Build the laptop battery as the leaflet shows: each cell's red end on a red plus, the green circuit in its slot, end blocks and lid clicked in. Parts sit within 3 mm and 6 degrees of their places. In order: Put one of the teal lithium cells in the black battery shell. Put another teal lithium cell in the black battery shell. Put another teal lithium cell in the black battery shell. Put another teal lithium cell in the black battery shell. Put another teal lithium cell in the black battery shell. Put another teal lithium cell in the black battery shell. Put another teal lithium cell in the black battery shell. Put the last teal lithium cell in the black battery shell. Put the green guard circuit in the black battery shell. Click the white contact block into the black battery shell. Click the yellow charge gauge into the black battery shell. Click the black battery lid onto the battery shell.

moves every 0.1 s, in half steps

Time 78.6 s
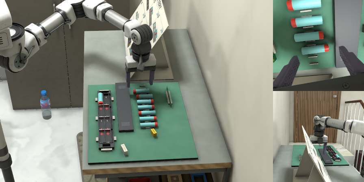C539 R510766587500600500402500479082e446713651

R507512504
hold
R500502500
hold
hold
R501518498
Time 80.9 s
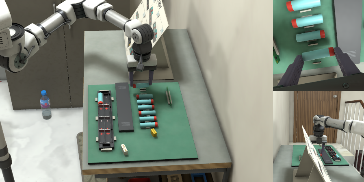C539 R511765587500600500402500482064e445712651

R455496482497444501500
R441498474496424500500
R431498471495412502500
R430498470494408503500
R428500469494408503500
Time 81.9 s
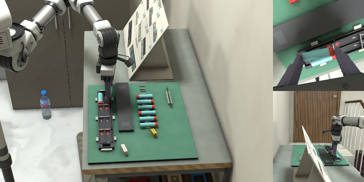C539 R480765575501600492496492400064e432703657

R483512493498480504500
R495510497499492502500
hold
hold
hold
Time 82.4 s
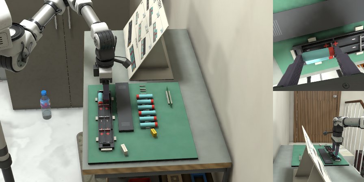C539 R477767574501600492510492401064e432702658

R501506498497500501500
R501512498494498499500
R501514498
R500512500
R501508503
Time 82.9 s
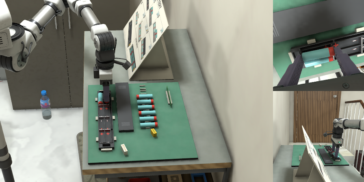C539 R478770574501599489511489401064e431705659

R500504504
R500504504504500500500
R500508500511500501500
R501512498512500502500
R501512498511498501510
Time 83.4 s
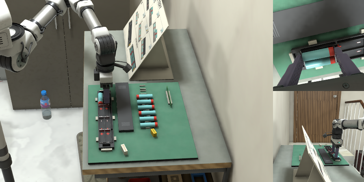C539 R478772574500600495511495401064e434703656

R500508500507500499508
hold
hold
hold
hold
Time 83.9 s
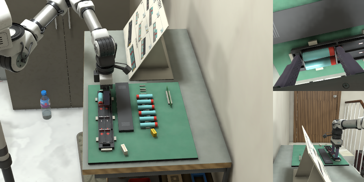C539 R478773574501600498511498401072e435702655

hold
hold
R500492500e502508501
R500482500500500500510e501510503
R502470501e499504502
R506466501500508500500
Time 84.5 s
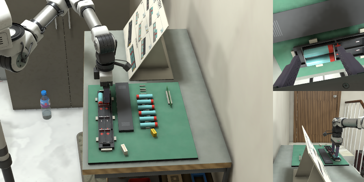C539 R478770574501600498511498401076e435703656

R525476505500530500500
R546492507502556501500
R569500511503584499500
R585502515503604499500
R593502517501614498500
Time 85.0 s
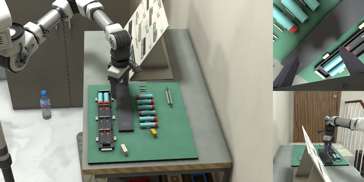C539 R493766577500600499447499415082e441708653

R593502517501616498500
R592502516501614498500
R585502515503606499500
R565506511503580499500
R542510507501552498500
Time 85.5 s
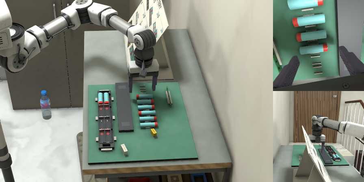C539 R513767580499600500402499481082e452716646

R520510504501526498500
R508508502
hold
hold
hold
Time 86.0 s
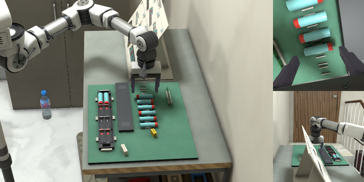C539 R515769580500600500400500493082e453717645

R498518499500498500500
R499534497500496500500
R499532497
R501514498498498499475
hold
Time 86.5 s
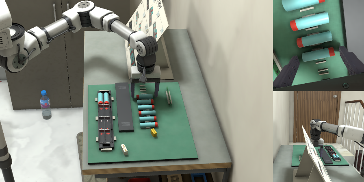C539 R515774580500600500400500491082e453720646

hold
hold
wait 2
R500500500500500500493
R500492500
R500480500
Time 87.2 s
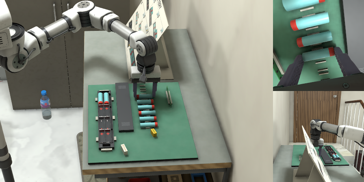C539 R515774580500600500400500490064e453720646

R500462500
R496452498500504500500
R484464491502516501500
R468482483502534501500
R447494468504558502500e498506504
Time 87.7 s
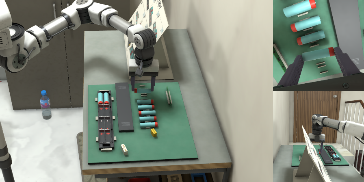C539 R512765578500600500400500502064e452716646

R427498458504578502500
R417500452505590503500
R415500451504594505500
R413500450505594507500
R414500448505594507500e509476484
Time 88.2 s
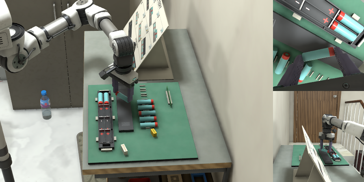C539 R492765566500600505430496571064e453717645

R416500449503592506500e509468480
R422500455503584506500e515484476
R440506467503564506500
R461512479502542505500
R481512489500520504500
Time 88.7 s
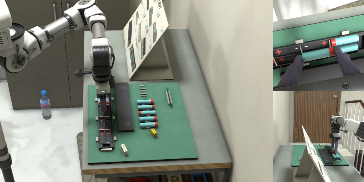C539 R474766557499600509488491599064e456714640

R494508494
R501504498500500500500
hold
hold
hold
R499506502
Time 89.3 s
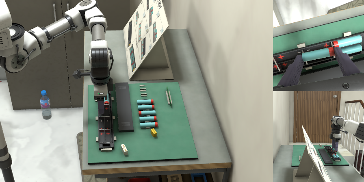C539 R474767556499600509491491599064e457715640

R499514502
R499516502
R500512500
R501508498
R500504496
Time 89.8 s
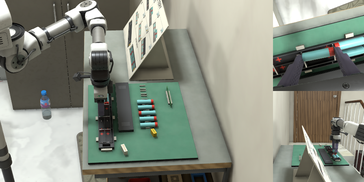C539 R474771556499600509491491599064e457716640

R499504497498500499500
R500506500496500500500
R499508502496500500500
R499508502496500500510
R500506500498500499508
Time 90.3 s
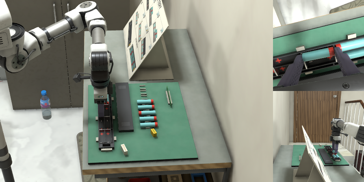C539 R473772556499600506491494599064e456718642

hold
hold
hold
hold
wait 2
R500490500
